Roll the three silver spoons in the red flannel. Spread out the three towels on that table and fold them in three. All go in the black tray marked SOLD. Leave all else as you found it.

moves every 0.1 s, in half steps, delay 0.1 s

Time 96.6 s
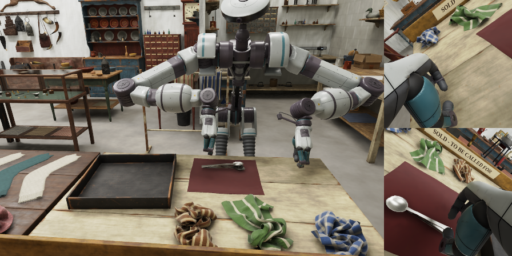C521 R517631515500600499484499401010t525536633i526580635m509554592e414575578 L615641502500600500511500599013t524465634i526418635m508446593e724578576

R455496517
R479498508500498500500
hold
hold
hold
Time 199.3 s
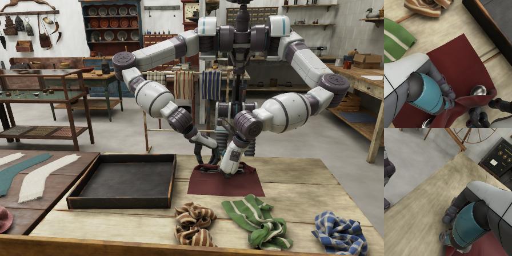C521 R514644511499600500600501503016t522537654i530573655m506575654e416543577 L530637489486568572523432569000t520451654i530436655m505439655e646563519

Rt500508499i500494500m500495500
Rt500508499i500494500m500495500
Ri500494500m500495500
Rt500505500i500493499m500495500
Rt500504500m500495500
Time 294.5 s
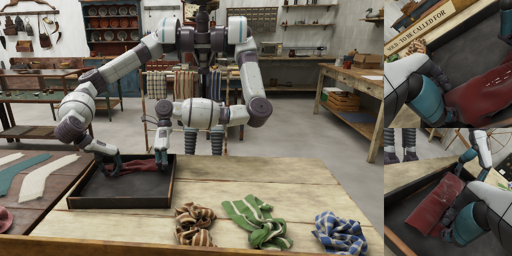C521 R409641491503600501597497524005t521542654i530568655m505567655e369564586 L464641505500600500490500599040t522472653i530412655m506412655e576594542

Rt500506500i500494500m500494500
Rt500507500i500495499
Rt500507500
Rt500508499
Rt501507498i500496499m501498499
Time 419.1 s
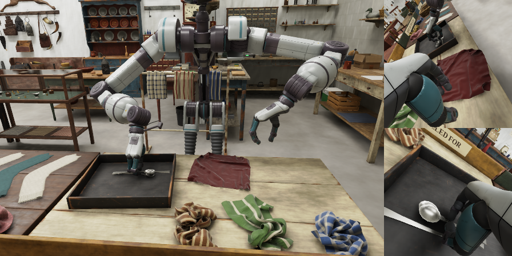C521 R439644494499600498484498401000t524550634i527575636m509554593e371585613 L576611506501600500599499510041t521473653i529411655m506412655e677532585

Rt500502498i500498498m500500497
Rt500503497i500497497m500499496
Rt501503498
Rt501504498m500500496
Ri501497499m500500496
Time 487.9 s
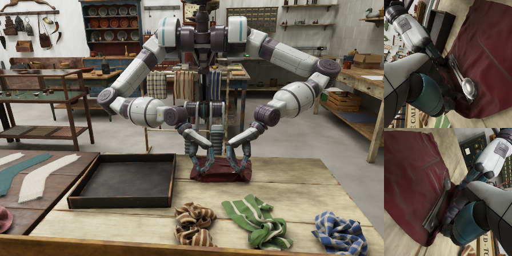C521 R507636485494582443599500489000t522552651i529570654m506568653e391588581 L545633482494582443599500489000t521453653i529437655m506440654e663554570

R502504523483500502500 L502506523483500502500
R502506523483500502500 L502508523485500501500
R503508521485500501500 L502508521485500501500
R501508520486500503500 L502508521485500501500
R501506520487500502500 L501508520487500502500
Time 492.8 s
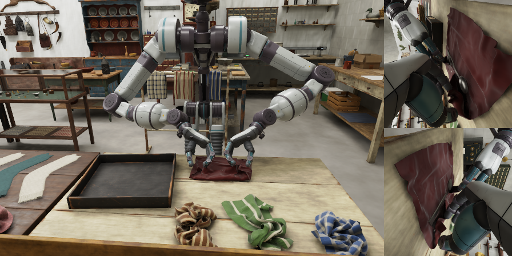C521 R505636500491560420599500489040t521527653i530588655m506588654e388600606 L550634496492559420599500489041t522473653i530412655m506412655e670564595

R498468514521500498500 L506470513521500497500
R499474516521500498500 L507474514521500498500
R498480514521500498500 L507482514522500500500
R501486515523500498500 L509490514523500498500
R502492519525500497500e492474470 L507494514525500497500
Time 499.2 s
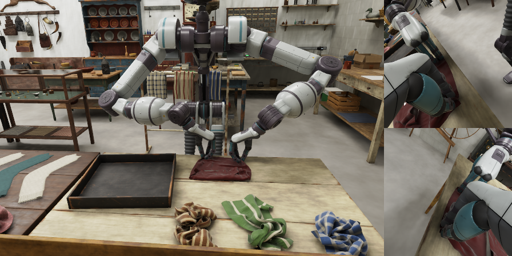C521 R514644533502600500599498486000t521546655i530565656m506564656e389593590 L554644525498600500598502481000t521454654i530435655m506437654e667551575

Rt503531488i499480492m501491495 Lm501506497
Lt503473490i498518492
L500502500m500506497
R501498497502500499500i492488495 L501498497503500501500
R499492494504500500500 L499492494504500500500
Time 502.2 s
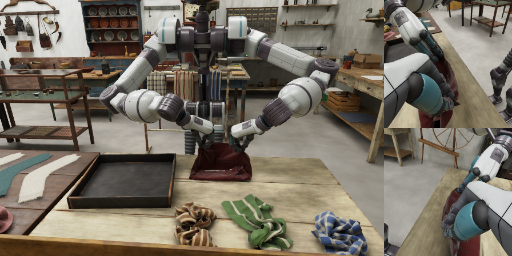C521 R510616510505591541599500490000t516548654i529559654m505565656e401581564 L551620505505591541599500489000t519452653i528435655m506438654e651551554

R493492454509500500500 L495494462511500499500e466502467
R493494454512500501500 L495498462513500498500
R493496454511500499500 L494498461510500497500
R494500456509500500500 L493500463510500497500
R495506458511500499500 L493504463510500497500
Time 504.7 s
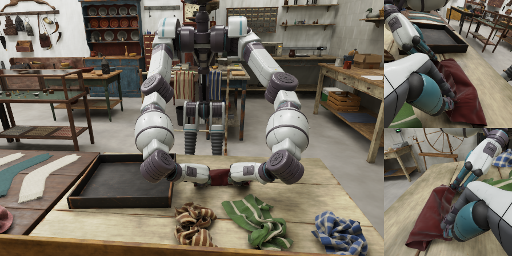C521 R504637467507574567599500490000t516548654i529559653m505565656e460563533 L545637467507574567599500490000t519452653i528435655m506438654e595561525

hold
hold
hold
hold
hold
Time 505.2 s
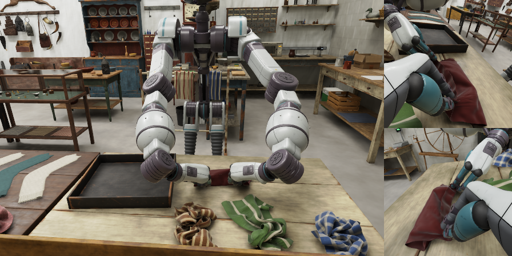C521 R504637467507574567599500490000t516548654i529559653m505565656e463561533 L545637467507574566599500490000t519452653i528435655m506438654e595561525

R500502500497500499500 L500502500m501506497
R498504501496500500500t507518493i500496498m501498496 L501506497498500501500t504485494i501509496m500498499
R496508502496500500500t506493499i501517502m500518500 L501508497496500502500t503508499i502487501m500486500
R496506500496500500500t506477500i500532502m500532501 L501506497496500500500t502526501i501474500m500473502
R498504501496502500500t506471501i500535500m500524500 L504506498t502530501i500474500m500469501
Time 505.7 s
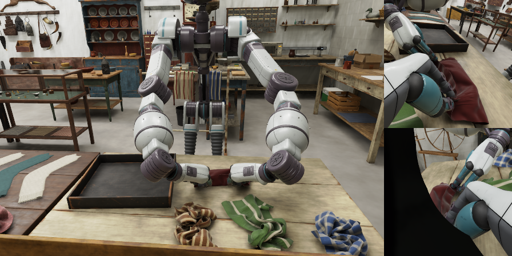C521 R503638467506576565600500490001t518548653i530566655m506573655e457565534 L545638467507576565599500490002t521453652i530430655m506431653e595562525

R496504502496502500500t502475500i500524499m500515498 L504506498498500501500i500481498m500479500
R494502501t500488499m500505498 L504502498t500509499i500490499
R494500501t500496499i500502500 L504500498
R494500501 L505500497i500498500
R495502503 L506502499
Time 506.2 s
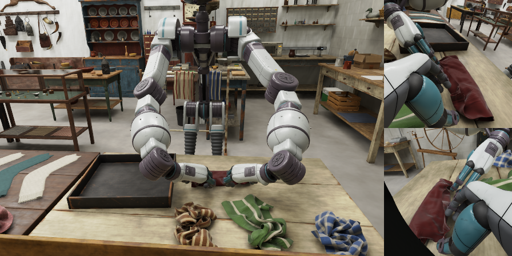C521 R502639467507578563599500489056t522520653i530596654m506595654e452567536 L546639466506576564599500490055t521480653i530404655m505404654e596562525

R494500501 L506500499
R496500500 L506498499
R496500500
L504500498
hold
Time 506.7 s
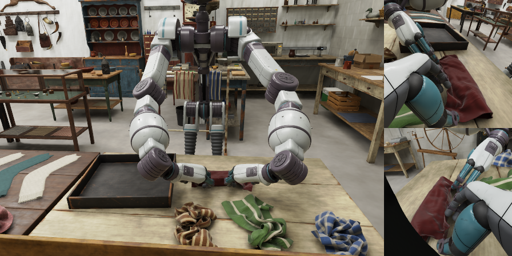C521 R501639467507578563599500489055t522520653i530596655m506596654e450568536 L548639466506576564599500490056t521480653i530405654m505404654e596562525

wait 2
R500498500
R499492498496500502500 L502494499496500500500
R497484499492502502500e453504509 L502484499493500499500e543484506
R494474501487502502500 L504472498487498500500
R492464502484504503500 L506464499482496500500
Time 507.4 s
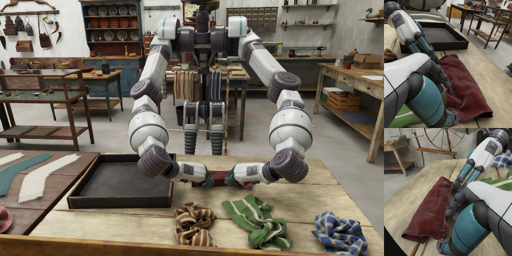C521 R501638467506579561599501489055t522520653i530596655m506596654e446568537 L548638466507578563599500490056t521480653i530405654m505404654e599560525

R492462502482506504500 L509462500481494498500
R494460501480508505500 L508462498479492499500
R494468501482508504500 L506470499479492499500
R494478501484508503500 L507478501482492500500
R495488503487510504500 L507486501486490498500
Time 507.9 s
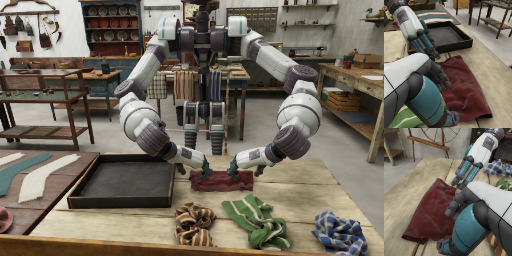C521 R499628467504589546599504484055t522520653i530596655m506596654e426570543 L550628465506588547600496495056t521480653i530405654m505404654e619554531

R495494504489512505500 L507492501488488497500
R497496508489516505500 L507496505488484497500e548486526
R496498511489520505500 L507496510488480497500e554486529
R498496514489524505500e445504529 L508494512488476497500e557486535
R497498517489526505500 L509498514488474497500
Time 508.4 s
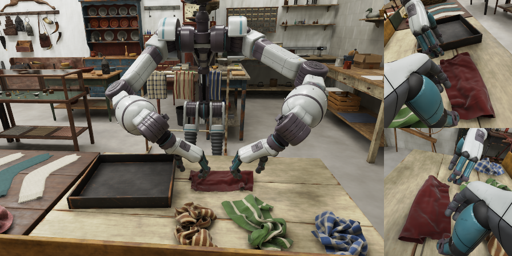C521 R498626468504594535595507470055t522520653i530596655m506596654e414572550 L552626465503593536599493509056t521480653i530405654m505404654e632551537

R497496517490530507500 L509496514487470495500
R499498521490532507500 L508498516488468494500
R500498522490532507500 L507498519489466496500
R498498523489534505500 L507496519488466497500
R498498523487536506500 L508498521487464495500
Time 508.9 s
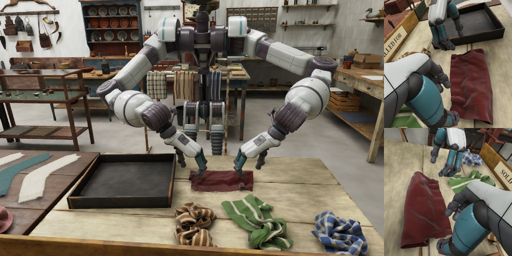C521 R497626472506597525582509444055t522520653i530596655m506596654e400573559 L554626469499597526592491537056t521480653i530405654m505404654e647547548

R499500525490536507500 L508500521488464494500
R501498524490536507500 L507498519488464494500e536476534
R500498522490536507500 L506498517488464494500e533478531
R500500522490534507500 L507498519489466496500e527486529
R500502522493534508500 L505500520489466496500
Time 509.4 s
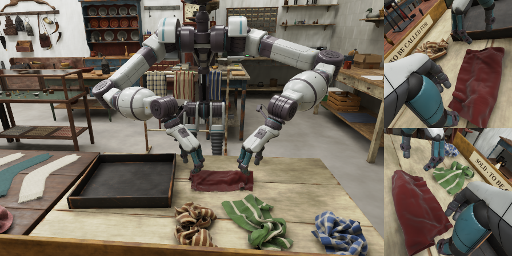C521 R497625478506599514561507421055t522520653i530596655m506596654e392575567 L555625473498599515576492564056t521480653i530405654m505404654e658541557

R501498520493532508500 L503498516489468496500
R502498519492530506500 L505498515489470496500
R502500517492526506500e504514509 L504500513491474495500
R501500515494524505500 L503500512491476495500
R499500512494520505500 L503500510494480496500
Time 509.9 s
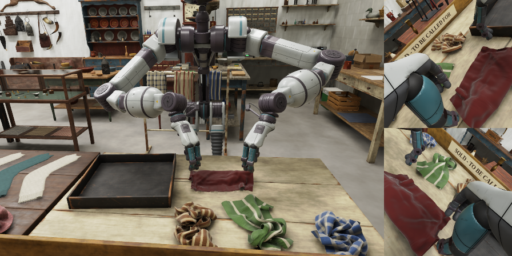C521 R497625483503600504532503405055t522520653i530596655m506596654e392580572 L557625478498600504551497586056t521480653i530405654m505404654e662542563

R501502511495514504500 L502500508495484498500
R501500506497508504500 L503500505496492497500
hold
hold
L499500498500500500500
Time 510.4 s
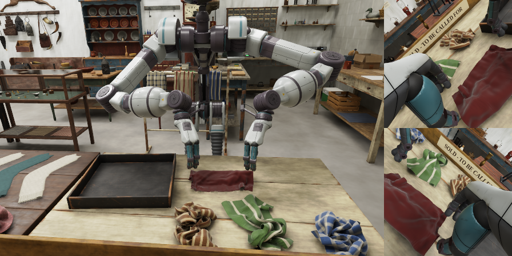C521 R497625485500600500521500402055t522520653i530596655m506596654e393582573 L558625479500600500541500591056t521480653i530405654m505404654e663544565

R500502500t500499500i500502500m500502500 L498500501t500502500i500498500m500498500
R502506504500506500500t500495500i500505500m500505500 L497506504500494500500t500505500i500494500m500494500
R502510508500512500500t500492500i500508500m500508500 L497512508500490500500t500508500i500492500m500492500
R502516513500516500500 L497518512498486501500i500493500
R502518513498518501500i500504500 L497518512498482501500
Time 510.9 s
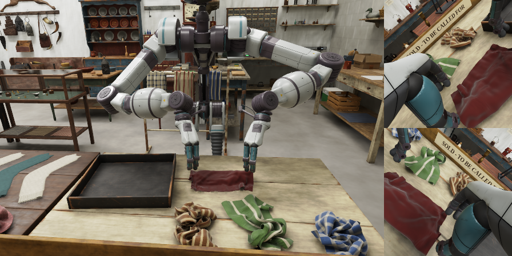C521 R497626486500600500516500401064t522516653i530600655m506600654e394584573 L557626480500600500537500593065t521484653i530400654m505399654e663545565

R503522514498520501500 L496520515498480501500
R503520514498520501500 L496522515499480498500e492516497
R503522514498520501500 L495526513499482498500e491516495
R503524512500518500500 L494524512498484501500
R503524510500512500500 L498524510500488500500
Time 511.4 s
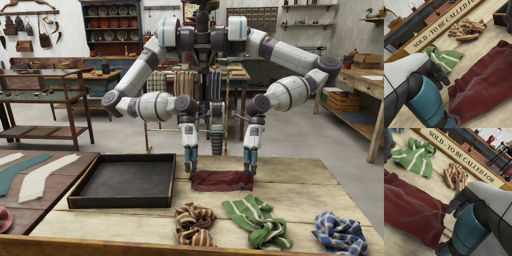C521 R498631490500600498498498400071t522512653i530604655m506604654e398590576 L556632484500600499520501598072t521488653i530396654m505396654e661550565

R501520506498508501500e505508502 L500520504500492500500
R501520502 L499522503
R500522500 L499524503
R500522500 L500522500
R500522500 L500524500
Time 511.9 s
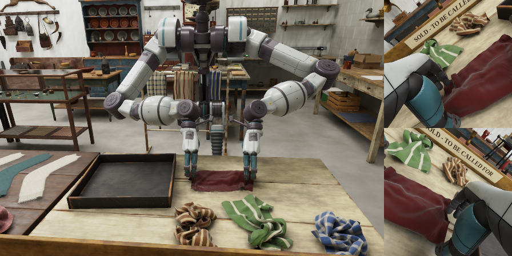C521 R498638491500600498491498400071t522512653i530604655m506604654e400593577 L556639485499600499514501599072t521488653i530396654m505396654e660554566

R500520500 L500522500
R500520500 L500520500
R500518500 L500516500
R500512500 L500514500
R500506500
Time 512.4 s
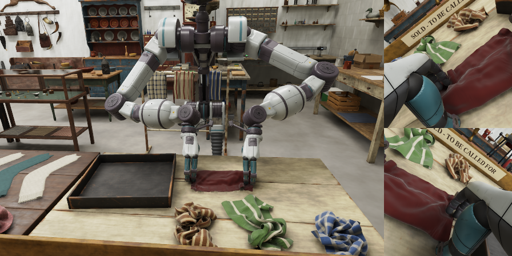C521 R498643491500600498491498400071t522512653i530604655m506604654e401595579 L556644485499600499514501599072t521488653i530396654m505396654e658557566

hold
L500500500
hold
Rt500503500i500498500m500498500 Lt500496500i500502500m500501500
R503500501t500507500i500495500m500495500 Lt500493500i500505500m500505500
Li500505500
R504502498i500495500m500495500 Lt500495500i500505500m500505500
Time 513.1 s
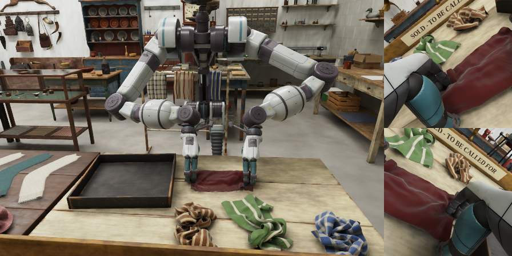C521 R498644491500600498491498400068t522514653i530602655m506602654e401595579 L556645485499600499514501599067t521485653i530398654m505397654e658557566

Rt500504500i500495500m500495500 Lt500496500i500505500m500505500
R502502499i500495500m500495500 Li500505500
Rt500504500i500495500m500495500 Lt500497500i500505500m500504500
Rt500504500i500495500m500495500 Lt500497500i500505500m500504500
Rt500504500i500495500m500495500 Lt500496500i500504500m500504500
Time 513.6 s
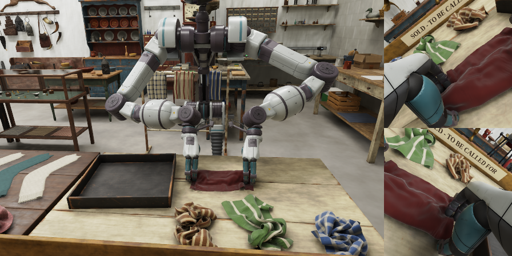C521 R499644491500600498491498400056t521519653i530596655m506595654e402595579 L556645485499600499514501599055t521479653i530405654m506404654e658557566

Rt500504500i500494500m500495500 Li500504500m500504500
Rt500504500i500494500m500495500 Lt500496500i500504500m500504500
Rt500504500i500494500m500495500 Li500504500m500504500
Rt500505500i500494500m500495500 Lt500496500i500504500m500504500
Rt500505500i500494500m500495500 Lt500496500i500504500m500504500
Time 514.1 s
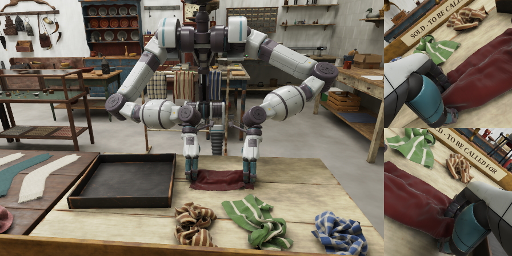C521 R499644491500600498491498400044t521523653i530588655m506586654e402595579 L556645485499600499514501599043t522474653i530412654m506411654e658557566

Rt500505500i500494500m500495500 Lt500496500i500504500m500504500
Rt500505500i500493500m500495500 Lt500496500i500504500m500504500
Rt500505500i500493500m500495500 Lt500496500i500504500m500504500
Rt500505500i500493499m500495500 Lt500496500i500504500m500504500
Rt500505500i500493499m500495500 Lt500496500i500504500m500504500
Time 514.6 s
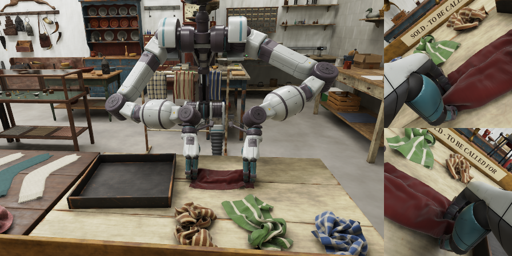C521 R499644491500600498491498400030t521529653i530579655m506579654e402595579 L556645485499600499514501599031t522469653i530417654m506417654e658557566

Rt500506500i500493500m500495500 Lt500496500i500505500m500504500
Rt500506500i500495500m500495500 Lt499496500i500505500m500504500
Rt500507500i500495500m500495500 Lt499496500i500505500m500504500
Rt500506500i500493500m500495500 Lt500496500i500505500m500504500
Rt500507500m500495500 Lt500495500i500505500m500504500
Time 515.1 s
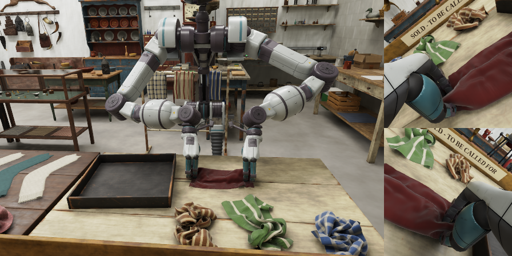C521 R499644491500600498491498400016t521535654i530571655m506571654e402595579 L556645485499600499514501599020t521463653i530424655m506423654e658557566

Rt500508499i500493499m500495500 Lt500495500i500506500m500504500
Rt500507500i500493499m500495500 Lt500495500i500506500m500504500
Rt500507500m500495500 Lt500495500i500506500m500504500
Rt500507500m500495500 Lt500495500i500507500m500504501
Rt500509499i500496499 Lt500495500i500507499m500504500
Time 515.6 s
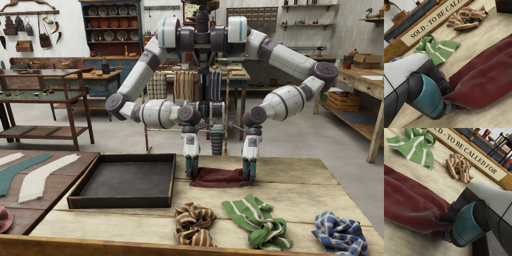C521 R499644491500600498491498400002t521542654i530564655m506564655e402595579 L556645485499600499514501599007t522457653i530431655m506429654e658557566

Rt501510497i500493498m500498499 Lt500495500i500507499m500505500
Rt502519494i499487495m501496497 Lt500494499m500506499
Rt503527490i498481492m501493496 Lt500497499i500504499m500505500
Rt503529490i498480492m501493497 Lt500496499m500502500
Lt500488496i499510496m500502498
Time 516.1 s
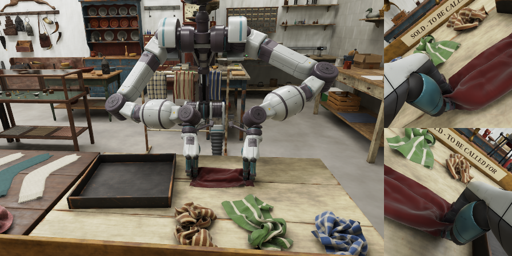C521 R499644491500600498491498400000t521544654i530564655m506559653e402595579 L556644485499600499514501599000t522455654i530434656m506436654e658557566

Lt501478493i499516494m501504497
Lt502472490i499520492m501506496
hold
hold
R498500501 L500496500i492516493
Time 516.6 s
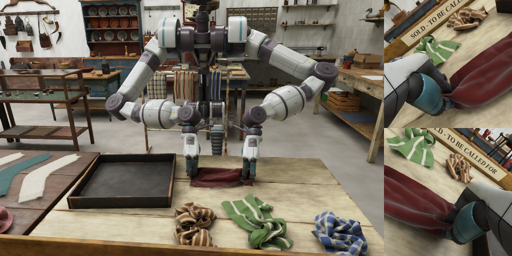C521 R499644491500600498491498400000t519545654i526564655m507558653e402595579 L556644485499600499514501599000t522452654i536438655m506438653e658557566

R498494501 L500492500
R499488498t505529489 L502488499
R499484498 L502486499i498519492e503486496
R500484500 L502484499
R498484501 L500482500
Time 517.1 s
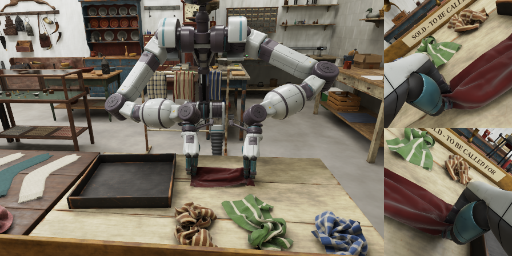C521 R499641491500600498491498400000t519545654i526564655m507558653e401595579 L556642485500600499514501599000t517451653i528435655m506436654e659556566

R498484501 L501482502
R500480500e497490490 L500480500
R500480500 L500480500
R498482501 L502482499
R498484501 L502484499
